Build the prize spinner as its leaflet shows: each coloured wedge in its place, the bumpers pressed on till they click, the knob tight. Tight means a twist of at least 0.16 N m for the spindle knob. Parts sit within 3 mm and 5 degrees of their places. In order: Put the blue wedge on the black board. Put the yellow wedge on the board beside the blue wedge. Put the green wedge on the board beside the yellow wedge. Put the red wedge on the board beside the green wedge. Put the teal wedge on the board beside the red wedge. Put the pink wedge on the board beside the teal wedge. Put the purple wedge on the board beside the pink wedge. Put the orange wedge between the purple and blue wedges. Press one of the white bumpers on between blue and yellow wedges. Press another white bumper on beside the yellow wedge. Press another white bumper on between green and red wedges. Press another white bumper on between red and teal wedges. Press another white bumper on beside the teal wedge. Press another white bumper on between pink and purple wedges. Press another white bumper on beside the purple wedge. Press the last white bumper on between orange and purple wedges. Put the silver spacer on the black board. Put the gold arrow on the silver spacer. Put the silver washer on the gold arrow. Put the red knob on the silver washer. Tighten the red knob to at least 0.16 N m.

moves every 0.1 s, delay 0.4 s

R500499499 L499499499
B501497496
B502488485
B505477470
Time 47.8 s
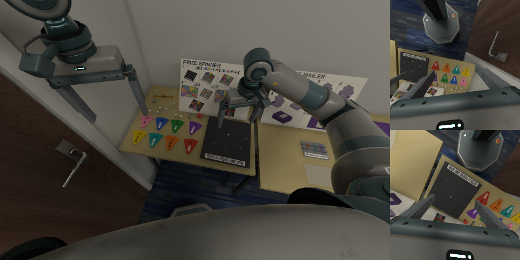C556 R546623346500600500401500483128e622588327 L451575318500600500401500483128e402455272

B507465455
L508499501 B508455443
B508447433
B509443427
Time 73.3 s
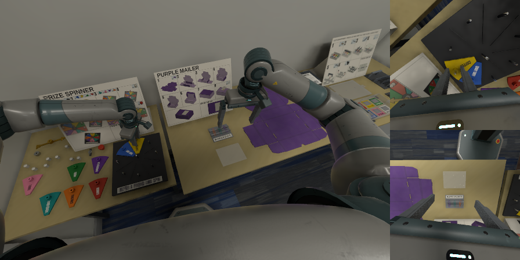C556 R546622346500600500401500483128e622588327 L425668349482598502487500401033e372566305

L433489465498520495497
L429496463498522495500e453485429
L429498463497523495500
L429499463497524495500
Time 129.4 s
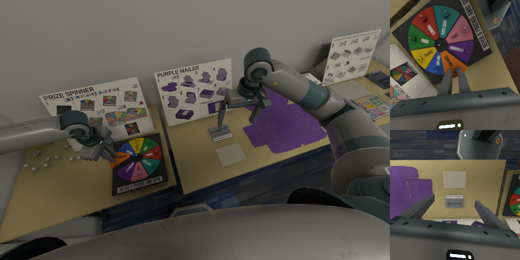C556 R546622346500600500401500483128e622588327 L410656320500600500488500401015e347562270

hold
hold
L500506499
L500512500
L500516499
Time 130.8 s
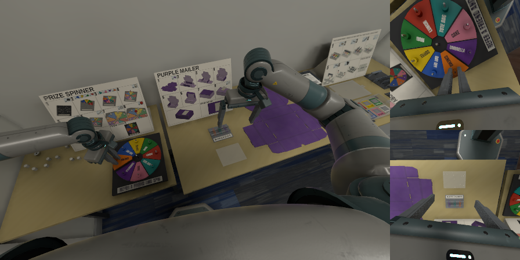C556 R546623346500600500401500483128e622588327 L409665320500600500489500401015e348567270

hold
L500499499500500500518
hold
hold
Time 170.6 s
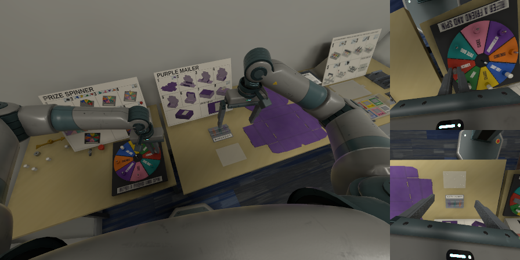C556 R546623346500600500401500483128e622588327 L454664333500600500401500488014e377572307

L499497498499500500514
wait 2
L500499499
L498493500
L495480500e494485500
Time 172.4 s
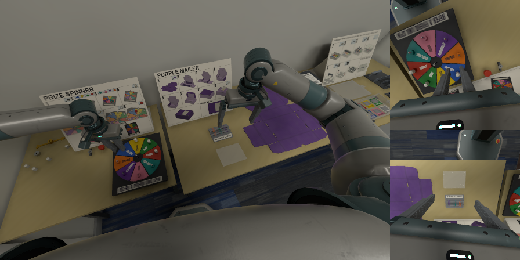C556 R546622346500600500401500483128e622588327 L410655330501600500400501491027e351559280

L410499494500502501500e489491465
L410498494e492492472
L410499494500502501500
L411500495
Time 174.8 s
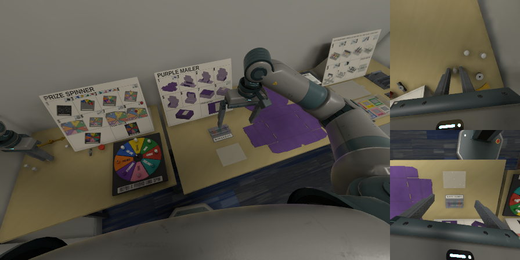C556 R546622346500600500401500483128e622588327 L318673325500600500400500498027e342561256

L501496500
L501483500
L502467500
L507457499
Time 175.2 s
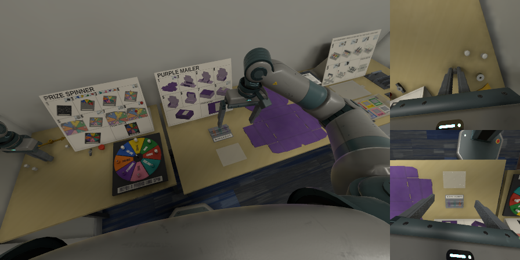C556 R546622346500600500401500483128e622588327 L317673325500600500400500498013e342561256

L512456497
L512469497
hold
hold
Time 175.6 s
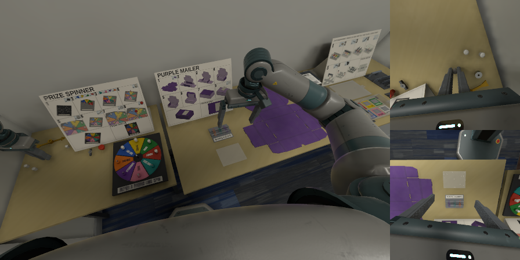C556 R546623346500600500401500483128e622588327 L318668326500600501400500498013e342559254

hold
hold
L501498499
hold
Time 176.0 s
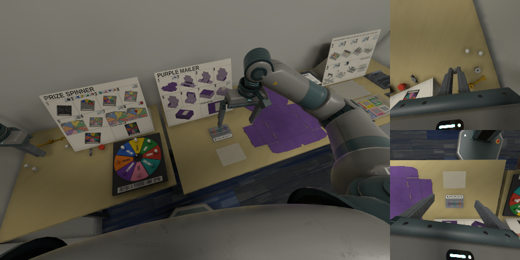C556 R546622346500600500401500483128e622588328 L320658325500600501400500498013e340555250

hold
L502497499
hold
hold
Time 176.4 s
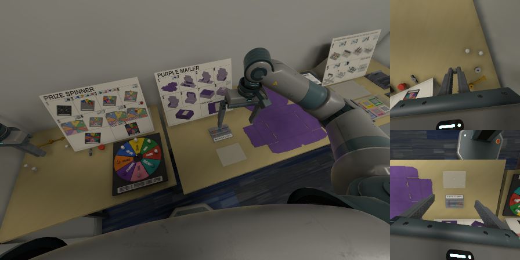C556 R546622346500600500401500483128e622588327 L320658325500600501400500498013e340555250

L502498499
hold
hold
hold
L513495499
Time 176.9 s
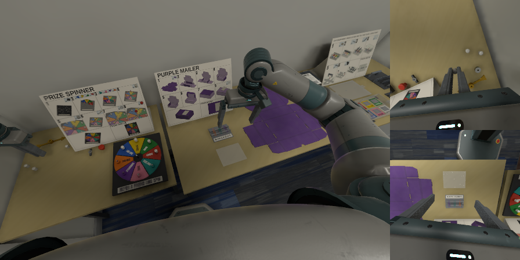C556 R546622346500600500401500483128e622588327 L321658325500600501400500498013e340555250

L527491498
L547487496e498491493
L563486494
L575488494499501500500
L581493493
L583496493
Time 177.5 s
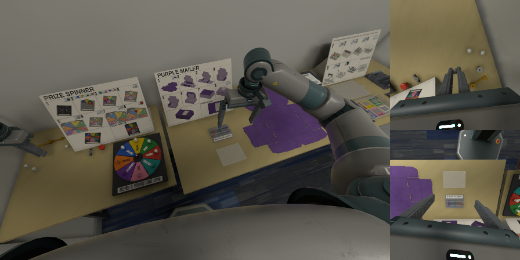C556 R546622346500600500401500483128e622588327 L324657325500600501400500498013e340554248

L584498493500501499500e503502516
L584499493500502499500
L584498493
L584498493
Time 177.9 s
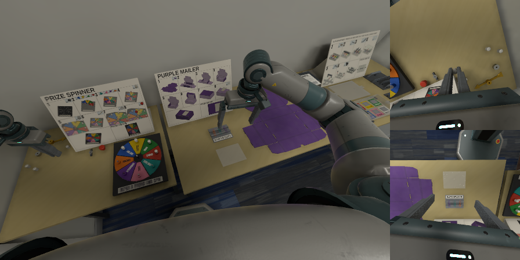C556 R546624346500600500401500483128e622589327 L345655324499600500400499498013e339553246

L584499493499501499500e511508540
L584499493e515509547
L584499493500502500500e519511552
L584499493e523514555
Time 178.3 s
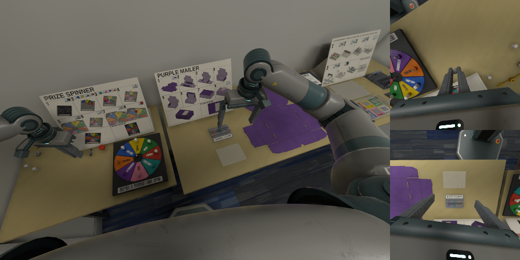C556 R546623346500600500401500483128e622588327 L372654322499600500400499500013e340553251

L584499493e529515560
L584499493500501499500
L583500493
L581500493499501499500
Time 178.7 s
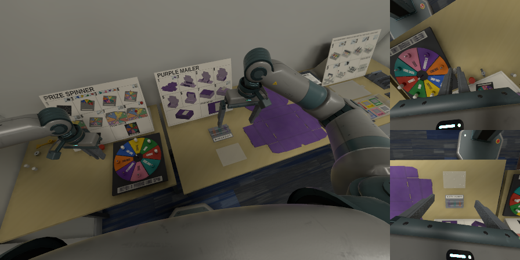C556 R546622346500600500401500483128e622588327 L399653320499600500400499501013e344555264

L577501493
L566502494e546518550
L551502495
L531501496
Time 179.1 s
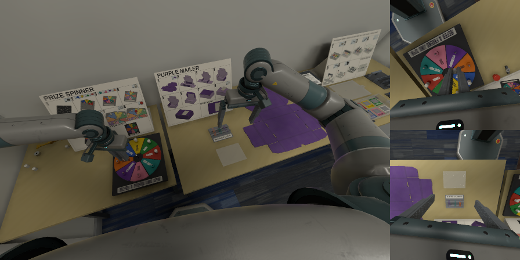C556 R546623346500600500401500483128e622588327 L430654318499600500400499502013e357563289

L515500497
hold
hold
hold
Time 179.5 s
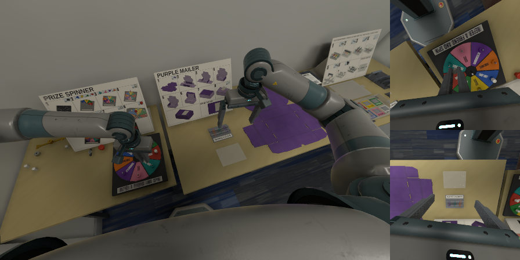C556 R546623346500600500401500483128e622588327 L449654317499600499400499503013e368567301

hold
hold
hold
L498501499
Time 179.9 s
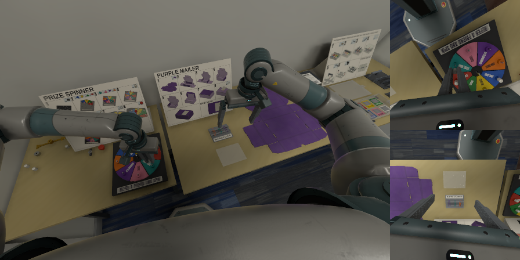C556 R546623346500600500401500483128e622588327 L453654316500600499400500503013e371569304

hold
hold
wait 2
L500507497501501500500
L500514495
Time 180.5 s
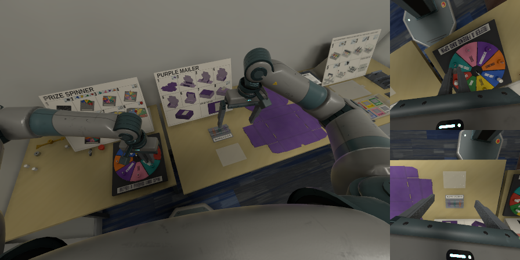C556 R546623346500600500401500483128e622588327 L452655317500600499400500503013e371569304

L500519494
L500518496501500500500
L500516497
L499514498
L499513498
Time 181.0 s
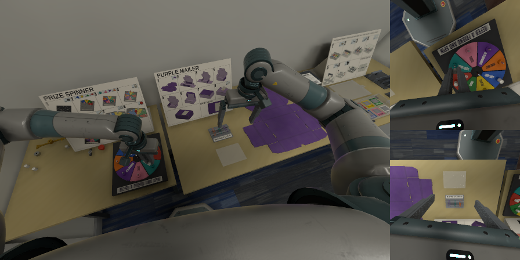C556 R546623346500600500401500483128e622588327 L452657316500600500400500503013e371570303

L500512499
L500508499
hold
hold
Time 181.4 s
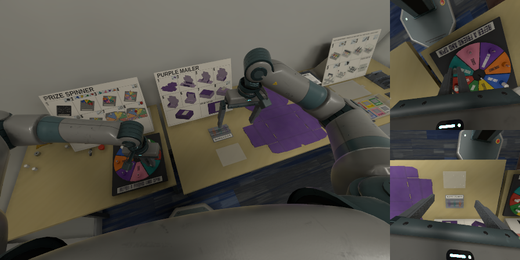C556 R546623346500600500401500483128e622588327 L452663315500600500400500503013e372575302

hold
L500501499
L500498498
hold
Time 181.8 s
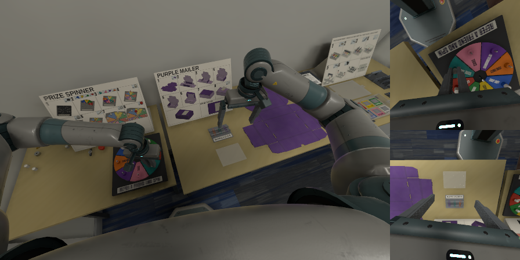C556 R546623346500600500401500483128e622588327 L452665316500600501400499504013e372576302

hold
hold
hold
hold
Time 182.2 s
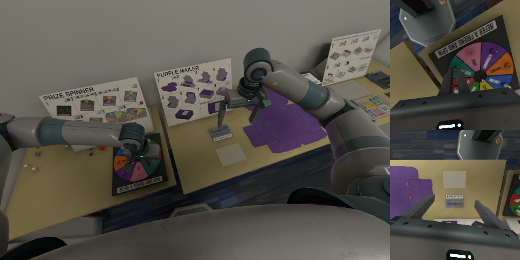C556 R546623346500600500401500483128e622588327 L452665315499600501400499504013e372576302

L500498499500500500515
hold
hold
hold
L498492499
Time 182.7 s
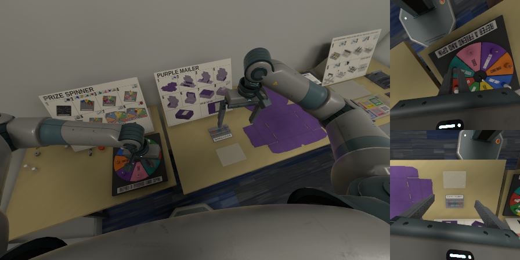C556 R546623346500600500401500483128e622588327 L452665315500600501400500503013e372576302

L496480499e496484502
L481472499
L458473499499500500500
L435481497
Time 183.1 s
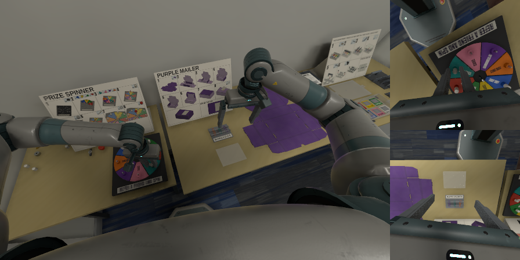C556 R546623346500600500401500483128e622588327 L452664315500600501400500503028e372575302

L420490497498500500500
L414495497498500500503e449474432
L413498497e456474432
L413499498498500500497
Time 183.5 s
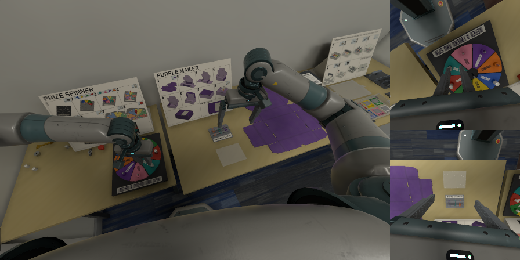C556 R546623346500600500401500483128e621588327 L444657315500600500400500504028e366569299

L414499498
L414499498498500500500
L413499497498500501500
L413499497498500501500
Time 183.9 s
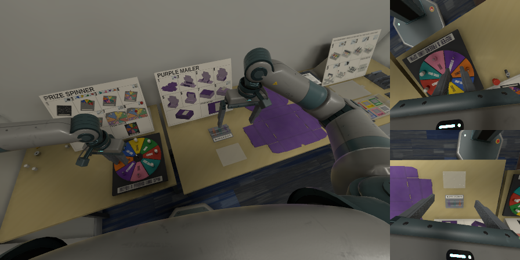C556 R546622346500600500401500483128e622588327 L417655315500600498400500504031e350560278

L413499497498500501500e490489461
L414499498e493490469
L414499498498500501500
L414499498
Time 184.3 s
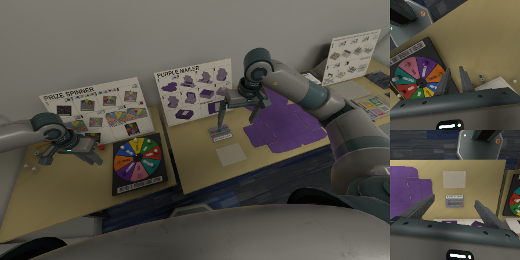C556 R546623346500600500401500483128e622588327 L389655314501600496400501504027e341555257

L413498498498500501500
L413499498
L414500497498500501500
L416506497e502503513
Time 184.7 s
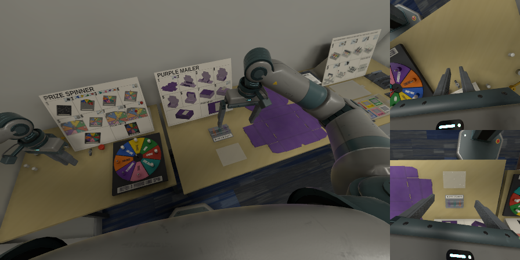C556 R546622346500600500401500483128e622588327 L361655314501600493400501504027e338551245

L420515498
L430523498499500502500
L446526499
L465522499
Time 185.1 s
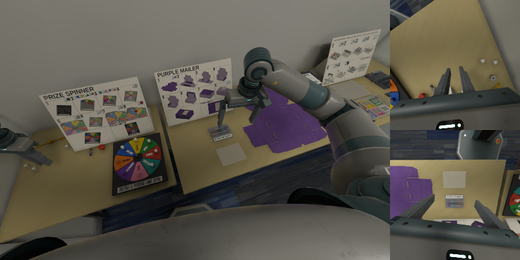C556 R546622346500600500401500483128e622588328 L332655313501600491400501503027e338551241

L483513500
hold
hold
L501499499
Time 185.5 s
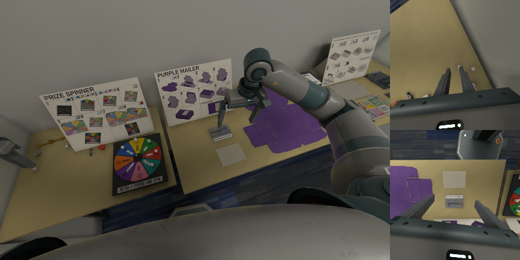C556 R546623346500600500401500483128e622588327 L310663312501599490400501503027e340555249

hold
hold
hold
L502498500
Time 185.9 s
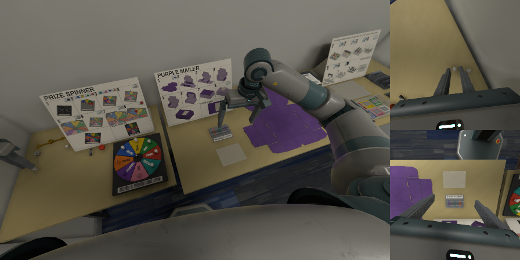C556 R546623346500600500401500483128e622588327 L307665312500600490400500503027e340557251

L503498500
hold
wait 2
L501508499
L501517499
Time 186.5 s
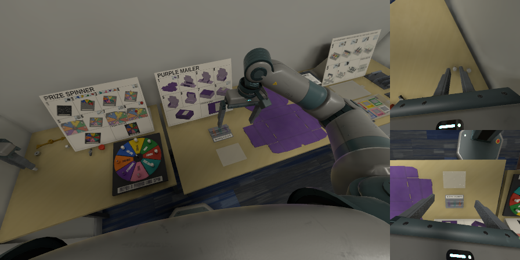C556 R546623346500600500401500483128e622588327 L307665312500599490400500504027e340557251

L501522499
L501519500
L502512500
L501505499500500500473
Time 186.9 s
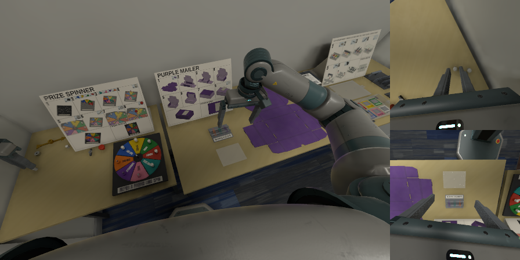C556 R546623346500600500401500483128e622588327 L307667312500599490400500503027e340557252

hold
hold
hold
L501496499
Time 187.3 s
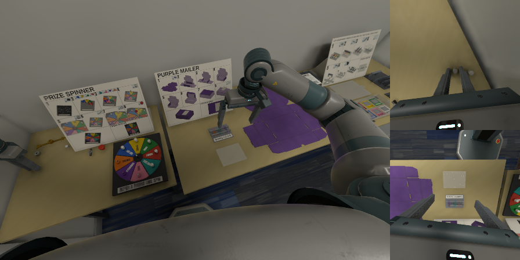C556 R546623346500600500401500483128e622588327 L307673312500599490400500503027e342561254

L501483499
L502467499
L507457499e494478484
L512456498e494478484
L512469498
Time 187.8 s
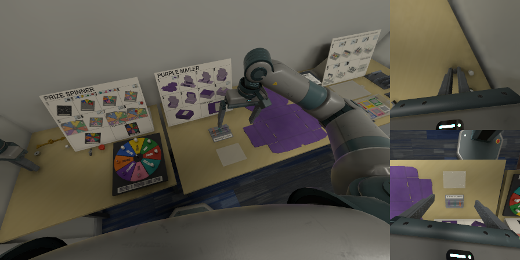C556 R546623346500600500401500483128e622588327 L307673312500599490400500504014e342561255

hold
L503494498
hold
L501498500
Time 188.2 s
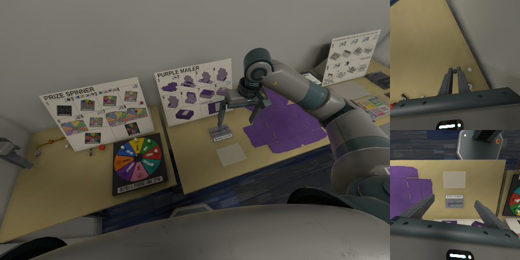C556 R546622346500600500401500483128e622588327 L309660313499600490400500504014e339554248

hold
hold
hold
L502498499
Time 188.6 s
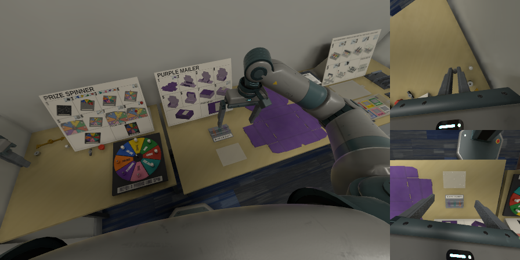C556 R546622346500600500401500483128e622588327 L310658312500599490400500504014e339553248

hold
hold
L501498499
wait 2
L515494499
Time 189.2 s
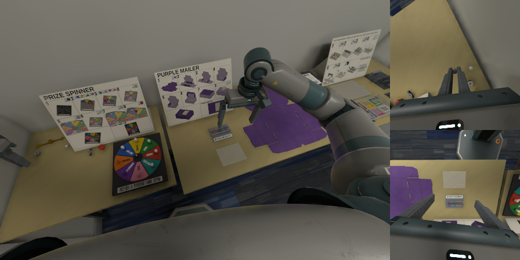C556 R546622346500600500401500483128e622588327 L311658312500599490400500504014e339553248

L530490498
L553486497
L570486495
L582489494
L587493494500501499500e499496495
L590497494e500497502
